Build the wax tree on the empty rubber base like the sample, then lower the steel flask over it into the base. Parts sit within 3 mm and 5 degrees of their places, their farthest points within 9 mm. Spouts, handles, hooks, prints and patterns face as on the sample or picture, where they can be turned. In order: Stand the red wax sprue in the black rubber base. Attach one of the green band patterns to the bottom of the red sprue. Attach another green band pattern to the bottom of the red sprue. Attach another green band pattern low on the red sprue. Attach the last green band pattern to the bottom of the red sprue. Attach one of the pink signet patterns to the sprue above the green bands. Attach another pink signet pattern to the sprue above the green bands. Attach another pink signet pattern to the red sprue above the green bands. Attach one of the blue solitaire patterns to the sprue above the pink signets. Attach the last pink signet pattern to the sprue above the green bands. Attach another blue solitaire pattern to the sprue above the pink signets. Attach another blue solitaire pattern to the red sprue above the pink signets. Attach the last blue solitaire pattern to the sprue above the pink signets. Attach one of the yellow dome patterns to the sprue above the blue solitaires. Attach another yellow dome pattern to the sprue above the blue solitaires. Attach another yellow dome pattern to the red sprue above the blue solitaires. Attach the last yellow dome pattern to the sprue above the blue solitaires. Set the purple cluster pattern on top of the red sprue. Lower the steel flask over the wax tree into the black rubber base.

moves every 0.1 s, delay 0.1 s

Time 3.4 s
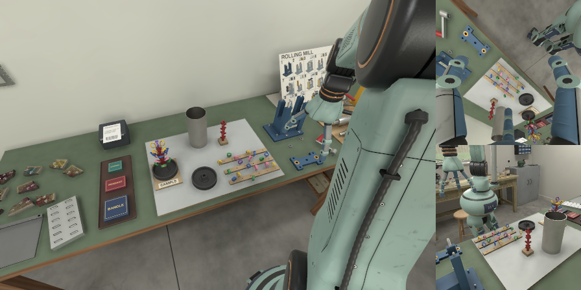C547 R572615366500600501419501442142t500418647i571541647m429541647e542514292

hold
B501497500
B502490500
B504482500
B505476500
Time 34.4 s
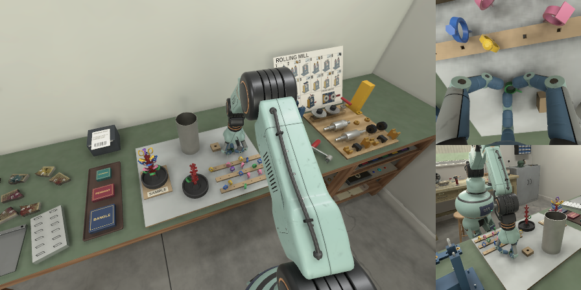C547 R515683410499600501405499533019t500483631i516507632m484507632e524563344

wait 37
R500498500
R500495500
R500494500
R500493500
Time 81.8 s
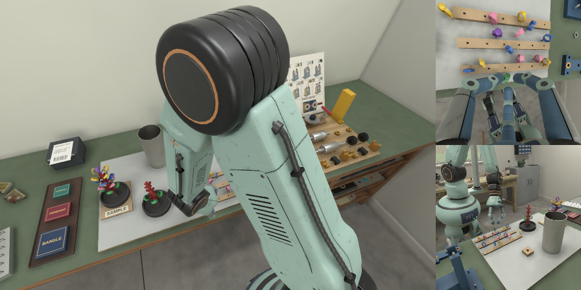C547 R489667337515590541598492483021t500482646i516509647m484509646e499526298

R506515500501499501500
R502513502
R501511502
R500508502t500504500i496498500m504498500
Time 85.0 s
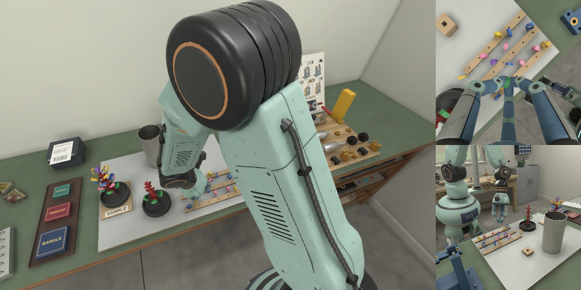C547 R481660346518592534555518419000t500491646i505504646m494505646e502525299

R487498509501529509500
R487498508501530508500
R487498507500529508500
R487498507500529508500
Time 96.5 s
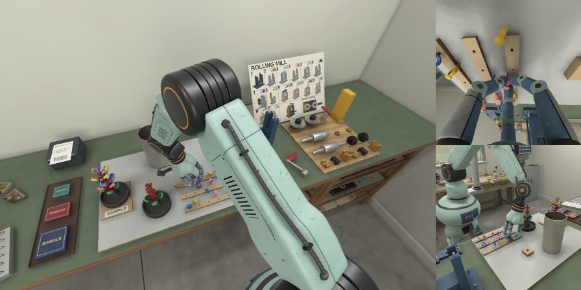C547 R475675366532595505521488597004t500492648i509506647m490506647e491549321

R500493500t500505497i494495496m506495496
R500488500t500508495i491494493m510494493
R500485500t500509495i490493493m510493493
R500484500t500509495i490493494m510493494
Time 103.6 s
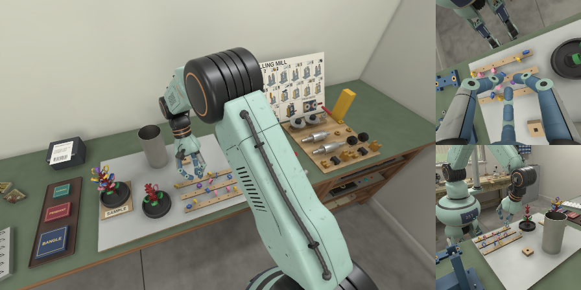C547 R479654357524588459416540537020t500482647i515509647m484509647e500546324

R524504500496473513500
R524505500496473513500
R523506501496473512500
R524507500496473512500
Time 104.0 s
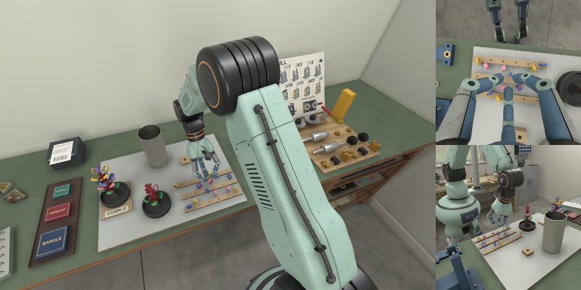C547 R490656357522591464403523497020t500482647i515509647m484509647e505541323

R524507500496473513500
R523508500496474513500
R521509500496476512500
R518510500497479511500
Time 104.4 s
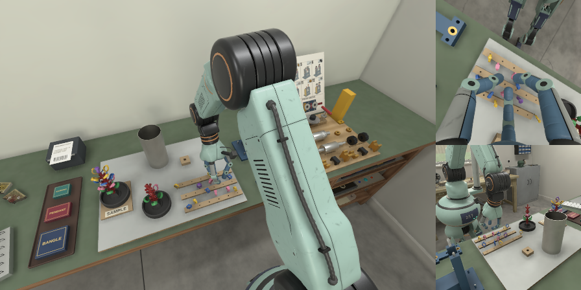C547 R498659357519592466407505462020t500482647i515509647m484509647e510539323

R516511500498481509500
R512512500498486507500
R508512500499490505500
R504508500
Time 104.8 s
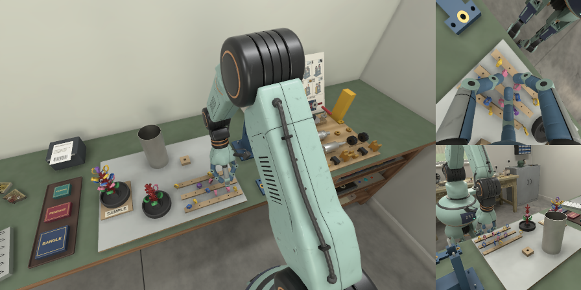C547 R505664358515593467422491438020t500482647i515509647m484509647e514539325

R502503500500499501500
hold
hold
R498507499500499499500
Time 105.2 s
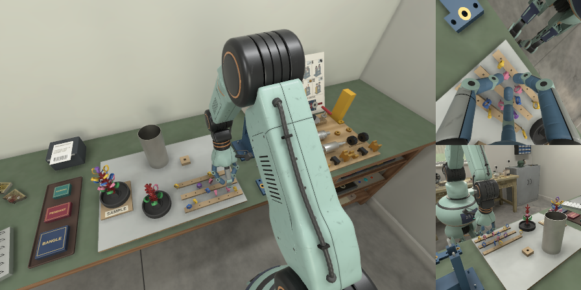C547 R507666358514594468425489435020t500482647i515509647m484509647e514540326

R497515498501499499500
R498516497
R500514497
R501511498
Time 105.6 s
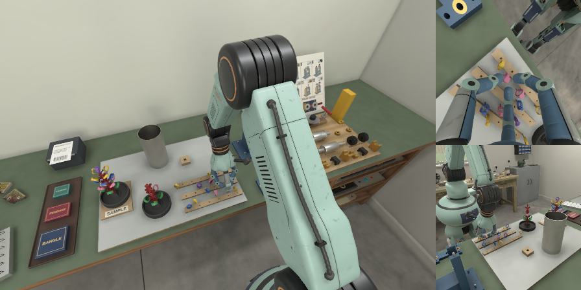C547 R506672356515594468425490434020t500482647i515509647m484509647e513542327

R501508499t500505500i496498500m505497500
R501506499
R500504499t500505500i496497500
R500502499t500505500i496497500m505497500
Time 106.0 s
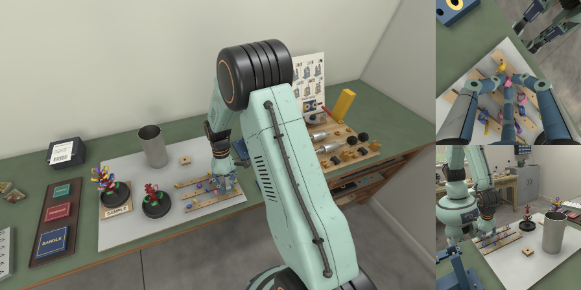C547 R506675356515594468425490434014t500485647i513508647m487508647e512544329

Rt500505500i496497500m505497500
Rt500505500i495498500m505497500
R500499500t500506500i495498500m505497500
R500496500t500501500i495497500m505497500
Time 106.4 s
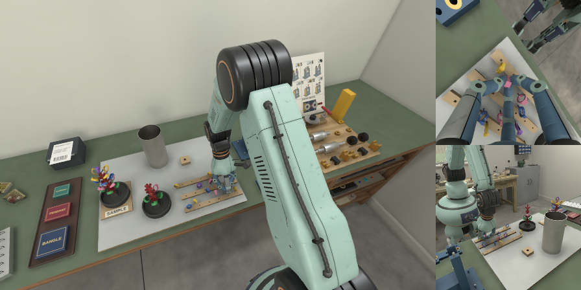C547 R506675356515594469425490435003t500491647i509505647m492505647e512545329

R500493500t500502498i497498498m503498498
R500489500t500505496i493495495m507495495
R500485500t500509495i490494492m511494492
R500484500t500510495i489493492m511493492
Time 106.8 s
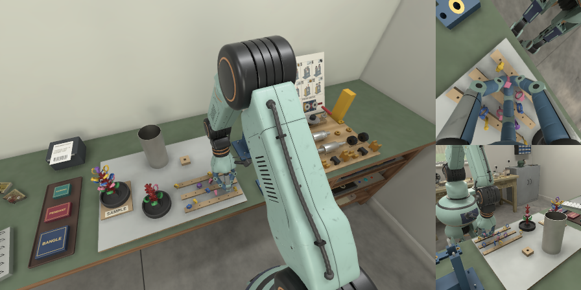C547 R506672356515594469425490434000t500492646i507504647m494504647e513543327

R500487499i490494493
R500493500
R500498500
hold
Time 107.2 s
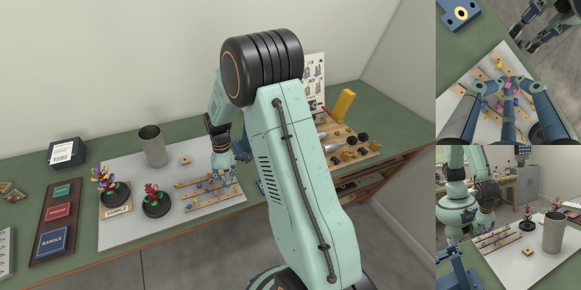C547 R506667356515594469425490434000t500493646i506504646m495503646e514539325

hold
R496493495501499499500
R489486489503498498500
R478483481507496497500
R470484474510495495500
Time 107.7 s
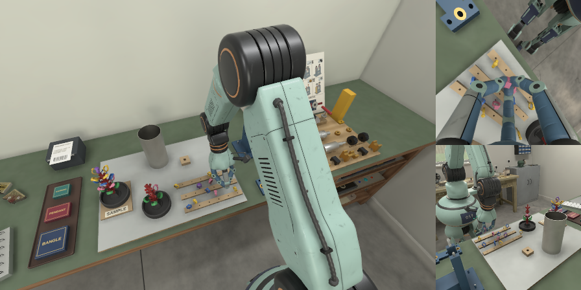C547 R504664354517594471426493433000t500493646i506504646m495503646e513536321

R463486472511495494500
R459489473512494494500
R457491475513493494500
R456493476513493493500
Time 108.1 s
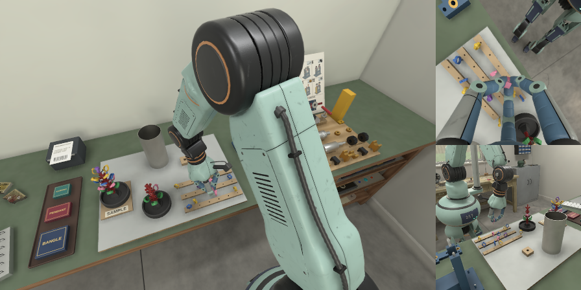C547 R489658343526596489432510428000t500493646i506504646m495503646e505529307

R454494479512494492500
R452495482512494492500
R452497485513494492500
R452499488513493492500
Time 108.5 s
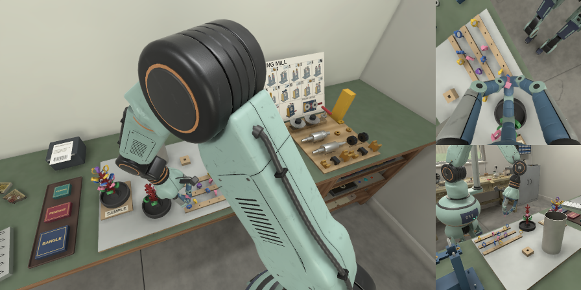C547 R471655334536593508441530425000t500493646i506504646m495503646e493530297

R450500491513493491500
R452502495512494491500
R457504500511494492500
R465506504509495493500
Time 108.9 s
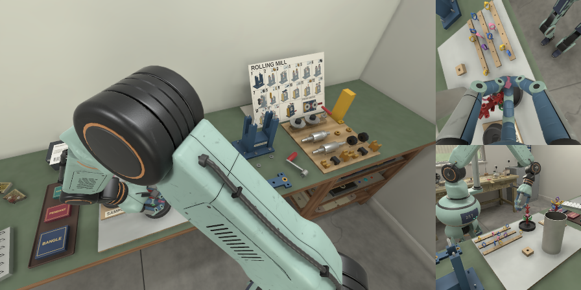C547 R448654330547582531455553428000t500493646i506504646m495503646e476541291

R477508507506497495500
R488509509504498498500
R496505507
hold
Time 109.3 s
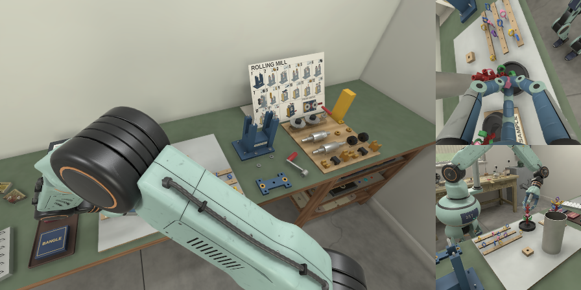C547 R437657332552575541463563432000t500493646i506504646m495503646e467552290

R500500500
hold
R500501500
R500502501
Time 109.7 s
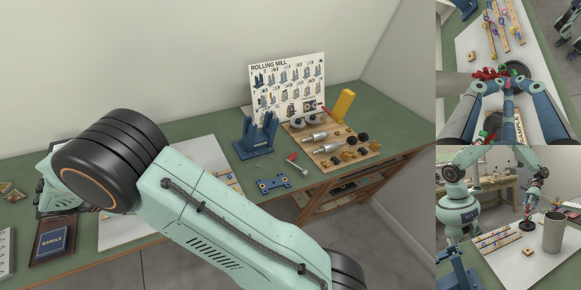C547 R437658333551575542463564432000t500493646i506504646m495503646e467552290

R500504501
R500505501
R500506502499499501500
R500507502
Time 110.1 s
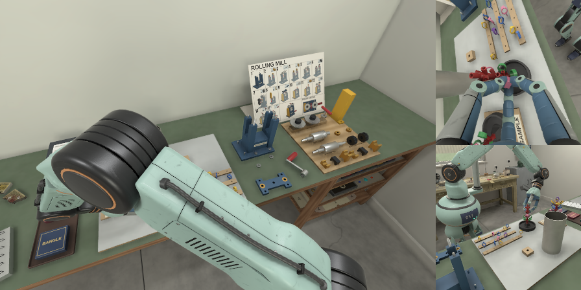C547 R437659334551574543463564433000t500492646i506504646m495503646e466553290

R500507502
R500505502499500501500
R500504502
R501503501
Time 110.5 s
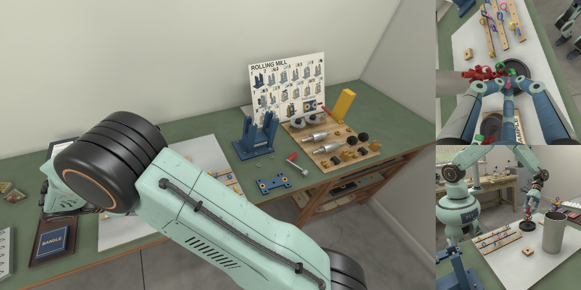C547 R437661334550576542463563431000t500493646i506504645m495503646e466554291

hold
R500498500
R500493499
R500493499t500507497i492495496m508495495
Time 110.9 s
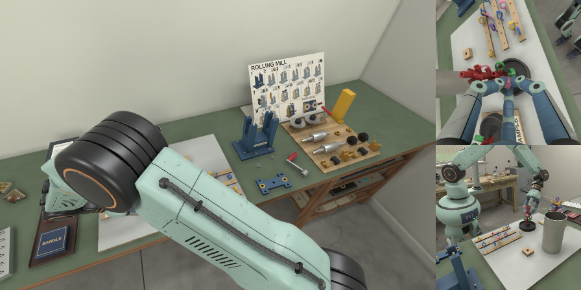C547 R437662334550576542463562431000t500493646i506504645m495503646e466554291

hold
hold
Ri492494495
Rt500506497i493495496m507495496
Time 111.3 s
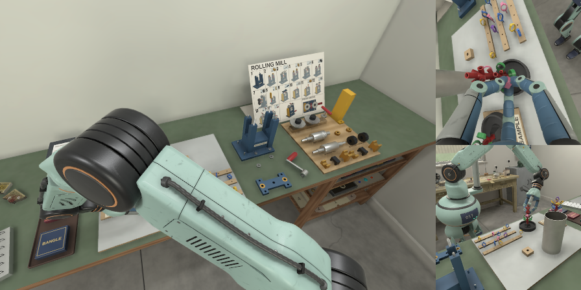C547 R437660334550576542463562431000t500493646i506505646m495504646e467552291

R499498498
R498496496
R498496496
R499496496500499500500
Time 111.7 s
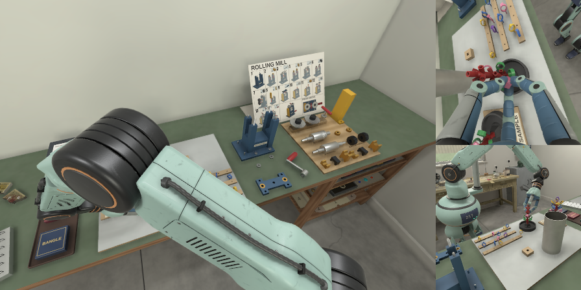C547 R436659333550576542463562431000t500493646i506505646m494504647e467552290

R498496498501497502500
R497497500503494504500
R498499501503495504500
hold
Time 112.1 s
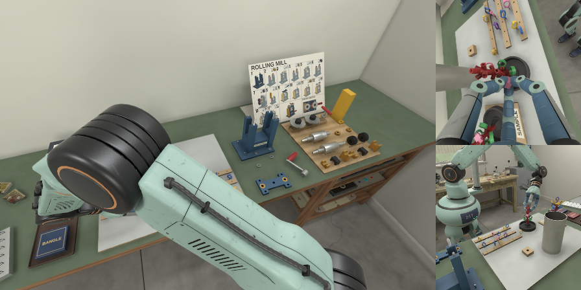C547 R435657333544577547465563431000t500493646i506505646m494504647e468549289

hold
R501502502500501500500
R502503503
R502504504
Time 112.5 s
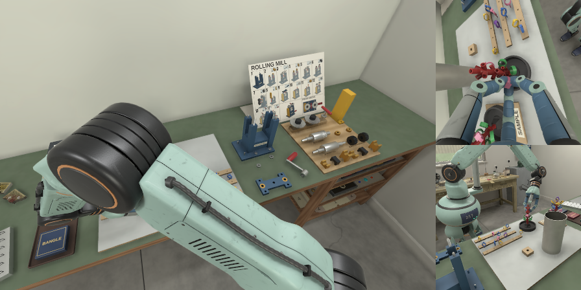C547 R435658333544577547464563431000t500493646i506505646m494504647e468549289

R501504503
R501504503
R501505502
R501506502i492494495m508494495
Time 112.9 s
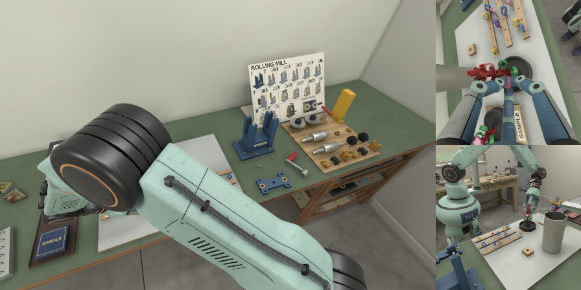C547 R436659335544577547464563431000t500493646i506505646m494504647e468550290

R501506502499501501500t500508496i491494494m510494494
R501507502t500509495i490493493m511493493
R501509503499500500500
hold
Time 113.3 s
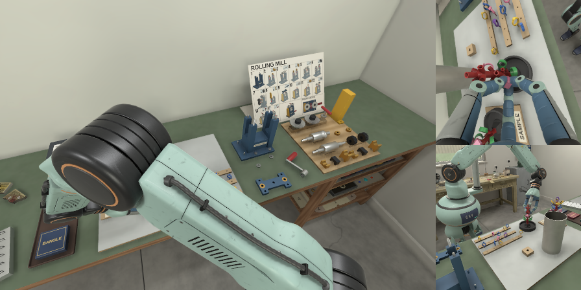C547 R435660335544577547463563432000t500492646i506504646m495503646e467550290

R502508503
R502503502
R501499502
hold
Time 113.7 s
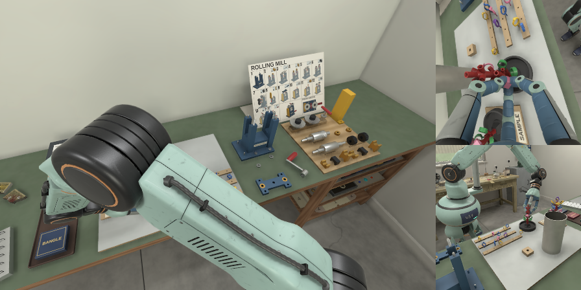C547 R436660335544577547463563431000t500492646i506504645m495503646e468550290

R501499501
R500500500
R500500500
hold
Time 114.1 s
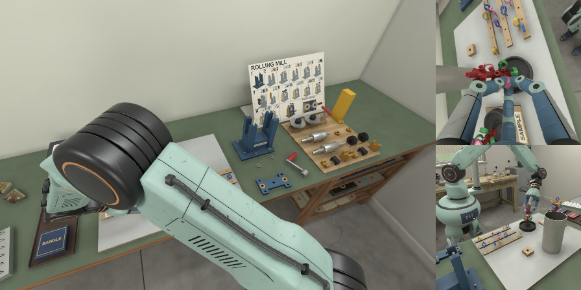C547 R436660335544577546463562431000t500492646i506504645m495503646e468550290

Rt500506497i494496496m506496495
Rt500500499i500500499m499500498
Rt500496500i504502501m495503500
Rt500495501i504502501m495502501
R500499499t500496501
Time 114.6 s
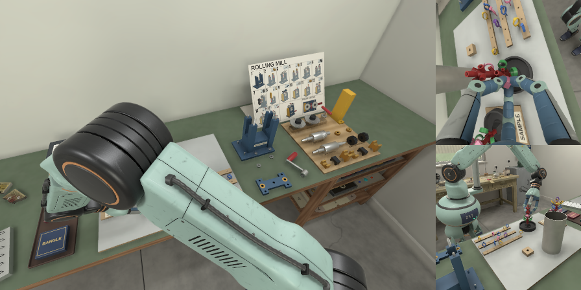C547 R436660335544577546463562431003t500490646i508505646m492505646e468550290

Rt500495501i504502501m496502501
Rt500496500
R499500499t500496500i504502500m497502500
R499498498
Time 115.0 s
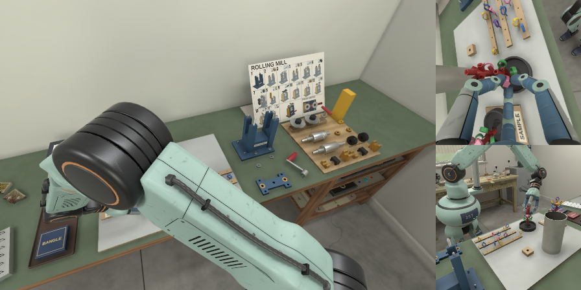C547 R436660335544577546463562431012t500485647i512507647m488507647e468550290

R499497498t500495500i504502500m496502500
R498495497t500497500
R498494496
R497492495
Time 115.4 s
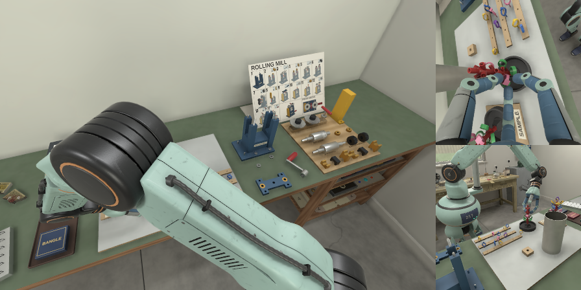C547 R435658334544577546463562431019t500481647i515509647m485508647e468549289

R497491494500501501500t500501500
R500490492501506503500
R505490491502512506500
R510491492503518508500
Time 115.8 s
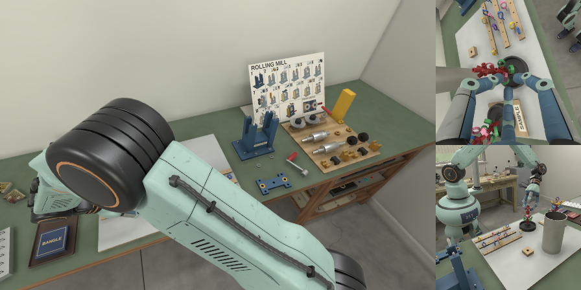C547 R435654331544578544457562434021t500482647i516509647m484509647e470547288

R514492493504523510500
R516493494505526512500
R517494495505528512500
R517495497505529511500
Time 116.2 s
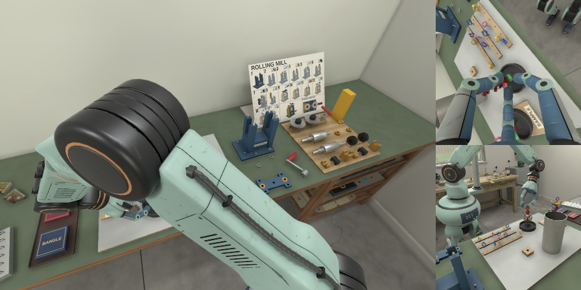C547 R441651327544583534428555458021t500482647i516509647m484509647e475541288

R516496499506529509500
R516496500506530509500
R516497500506530509500
R516498501506530507500
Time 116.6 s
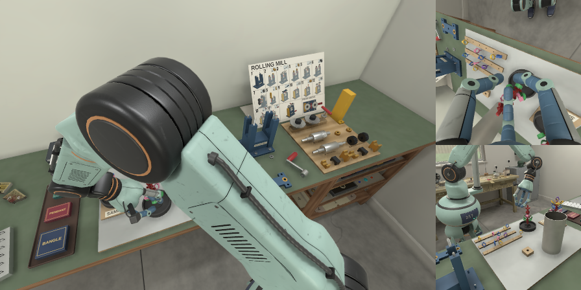C547 R448649327544587522411545500021t500482647i516509647m484509647e481536291

R516498502506530506500
R515499503506530506500
R515499503507530506500
R515499504507531505500
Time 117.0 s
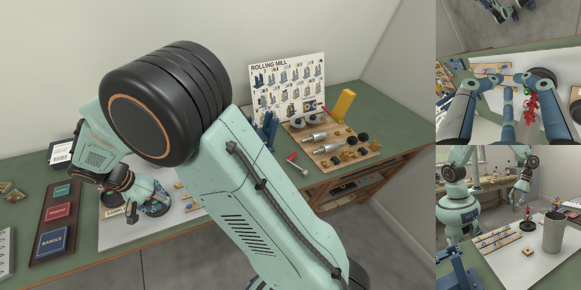C547 R455648327542590510417534544021t500482647i516509647m484509647e486533293

R515499504506531504500
R514500505506530503500
R514501506506530503500
R514501506506530503500
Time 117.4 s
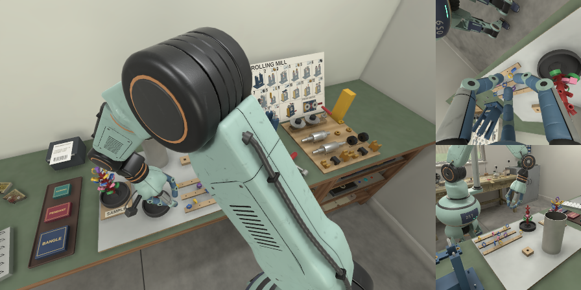C547 R461648329539592500445523580021t500482647i516509647m484509647e491531296

R514501507506531502500
R513502507506531501500
R513502508506530501500
R513502508506530501500
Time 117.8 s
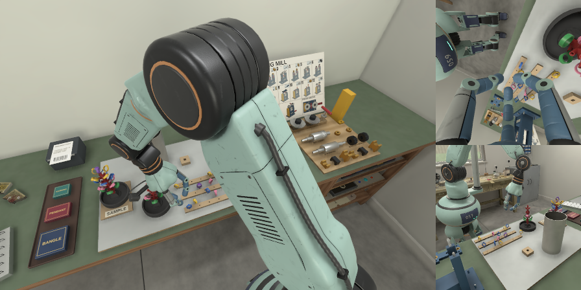C547 R466649331534594492481515597021t500482647i516509647m484509647e495529299

R513503509505531500500
R513503510505531500500
R512503510505531500500
R512504510504531499500
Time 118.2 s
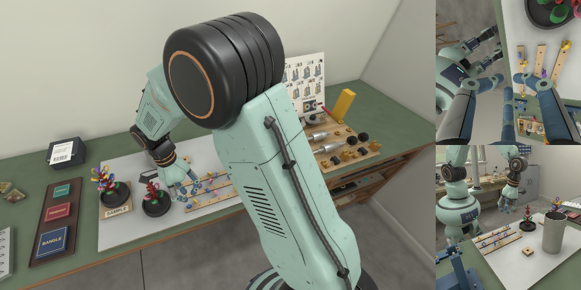C547 R473650336527595484533506594021t500482647i516509647m484509647e500529303

R512504511504531499500
R511504512504531499500
R511505512503531498500
R511506513503531498500
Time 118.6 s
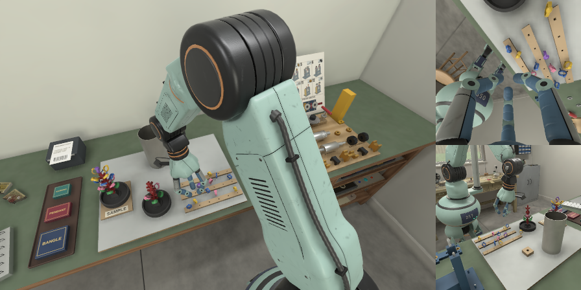C547 R478652341519596479573501569021t500482647i516509647m484509647e503529306

R511506513503531498500
R510506513502531498500
R510506514501531498500
R510507515501530498500
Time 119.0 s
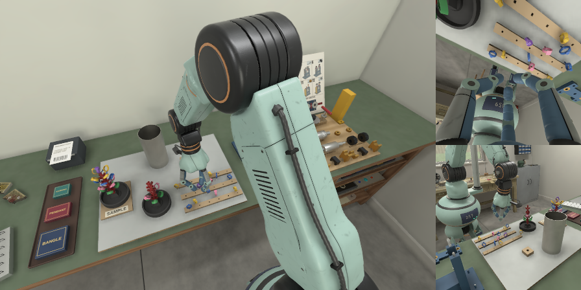C547 R482655346511596474596497527021t500482647i516509647m484509647e507531311

R509508516501531498500
R509509517500531498500
R509510517499530498500
R508510516499529498500
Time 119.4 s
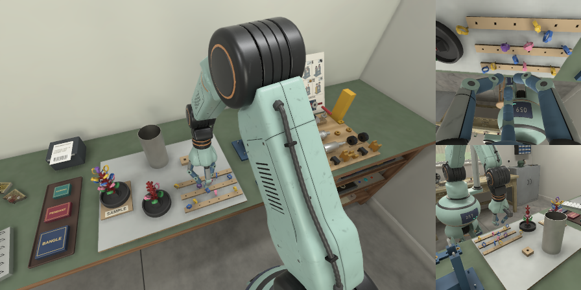C547 R486659354500596471598494481021t500482647i516509647m484509647e510534317

R507510516499527498500
R505511515498524498500
R504511513498520499500
R504512511499516499500
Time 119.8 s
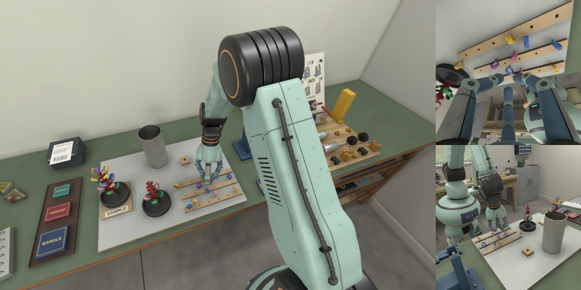C547 R488663360492595470585491448021t500482647i516509647m484509647e513538323

R503512508499512500500
R501508504
R500502501500501500500
hold
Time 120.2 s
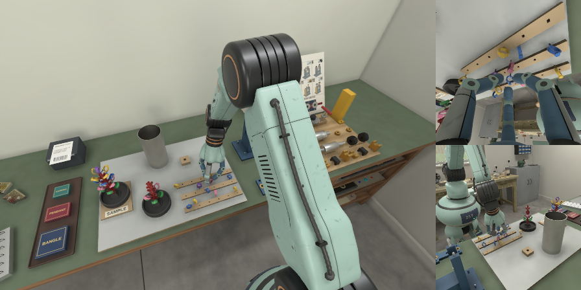C547 R489667363487595470574489434021t500482647i516509647m484509647e514542327

hold
R505502505501502499500
R509505508502503498500
R507507506
